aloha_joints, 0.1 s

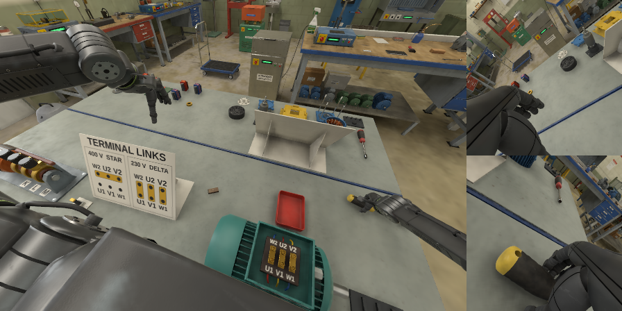R joints 56 54 -92 68 38 -33 71, 570 -426 12, 0 0 -100, 93 -37 0, 42, tips 13 12 104, 18 66 105, 4 67 105, -11 67 102, -23 69 92. L joints 8 109 4 125 83 -64 53, 443 369 404, 0 0 -100, -98 -21 0, 81, tips 13 10 103, 18 -89 104, 3 -90 105, -11 -90 102, -24 -88 86. Torso joints 813. Base. Camera 126 26 679, 61 21 -77, 33 -94 0
[0.133, 1.903, 0.064, 2.173, 1.456, -1.114, 0.921, 1.00, 0.013, 0.010, 0.103, 0.018, -0.089, 0.104, 0.003, -0.090, 0.105, -0.011, -0.090, 0.102, -0.024, -0.088, 0.086, 0.976, 0.946, -1.598, 1.183, 0.659, -0.569, 1.234, 0.52, 0.013, 0.012, 0.104, 0.018, 0.066, 0.105, 0.004, 0.067, 0.105, -0.011, 0.067, 0.102, -0.023, 0.069, 0.092, 0.813, 0.000, 0.000, 0.000]

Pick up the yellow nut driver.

[0.133, 1.904, 0.065, 2.173, 1.457, -1.115, 0.920, 1.00, 0.013, 0.010, 0.103, 0.018, -0.089, 0.104, 0.003, -0.090, 0.105, -0.011, -0.090, 0.102, -0.024, -0.088, 0.086, 0.987, 0.946, -1.617, 1.184, 0.663, -0.565, 1.240, 0.51, 0.013, 0.014, 0.104, 0.018, 0.066, 0.105, 0.004, 0.066, 0.105, -0.010, 0.067, 0.102, -0.023, 0.068, 0.091, 0.812, 0.000, 0.000, 0.000]
